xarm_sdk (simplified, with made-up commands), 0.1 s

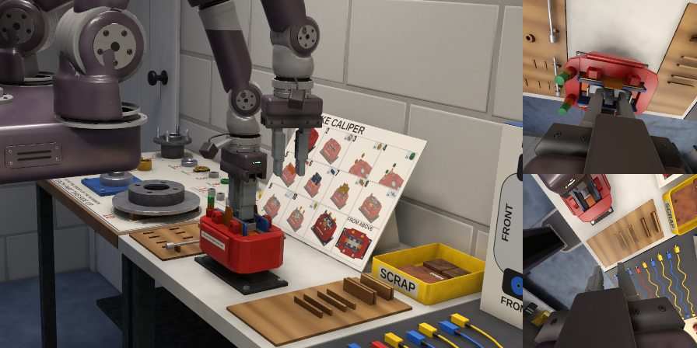R 394 -193 256, 1 0 -100, 94 -34 1, 28. L 414 -12 126, 0 0 -100, 0 -100 0, 28. Base. Camera -314 -1185 557, 53 81 -25, 84 -54 4
right.set_servo_cartesian([393.7, -193.0, 256.1, 179.5, -0.1, 69.9])
right.set_gripper_position(253)
left.set_servo_cartesian([413.9, -11.6, 125.8, -179.9, 0.0, -0.3])
left.set_gripper_position(255)
base.move(0.0, 0.0, 0.0)

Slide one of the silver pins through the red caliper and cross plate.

right.set_servo_cartesian([393.4, -193.0, 256.3, 179.5, -0.1, 69.9])
left.set_servo_cartesian([408.2, -2.0, 151.1, -179.9, 0.0, -0.3])
base.move(-0.2, 0.0, 0.0)
